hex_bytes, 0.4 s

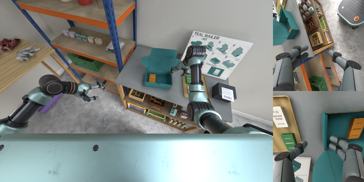R 314 571 473, -1 99 16, -99 -4 16, 59, tips 0 -39 145, 12 38 146, -12 37 147. L -226 515 280, 50 82 28, -61 56 -56, 55, tips 0 37 146, 12 -35 146, -12 -35 146. Base. Head 0 60. Camera 687, 0 87 50, 100 0 0

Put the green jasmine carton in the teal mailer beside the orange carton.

6712F08018657EE82B87E8008008008008008008008008008067FC8008008008008FA800800800800800800800800800800800800800800
